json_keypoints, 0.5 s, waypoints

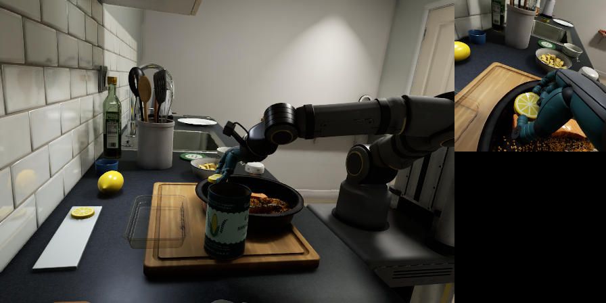R 482 21 86, 50 -5 -86, -10 -99 0, 26, tips 13 13 90, 13 67 92, 5 37 61. Base. Camera 604 654 314, -21 -95 -24, -98 20 9
{"arm": {"points": [421.9, 26.5, 190.1, 484.4, 43.9, 86.5, 479.6, -2.3, 86.3], "thumb": [13.1, 12.8, 90.4], "index": [13.0, 66.7, 91.7], "middle": [5.1, 37.0, 61.2]}, "base": [0.0, 0.0, 0.000]}

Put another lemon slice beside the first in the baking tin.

{"arm": {"points": [362.8, 21.4, 162.7, 425.7, 23.8, 58.0, 411.3, -19.1, 58.2], "thumb": [13.0, 13.7, 90.3], "index": [13.0, 65.8, 91.6], "middle": [5.1, 37.0, 61.4]}, "base": [0.3, 0.1, 0.000]}
